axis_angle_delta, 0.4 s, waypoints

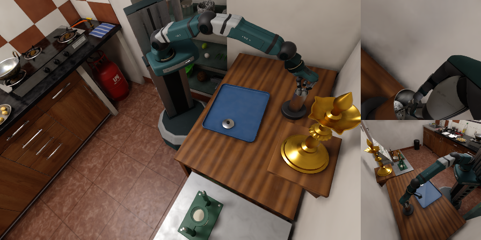R 666 489 184, 2 1 -100, 79 61 2, 1, tips 15 35 125, 16 58 126, 7 45 63. Base. Camera 1083 -164 963, -58 6 -81, 38 90 -20

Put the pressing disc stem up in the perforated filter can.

position: 0.0 0.0 -2.5; rotation: 0.88 -0.27 0.38 0.1; gripper: 0.0; thumb: 0.0 0.7 -0.3; index: 0.1 -0.7 -0.3; middle: 0.0 0.0 0.0
base: 0.0 0.0 0.0
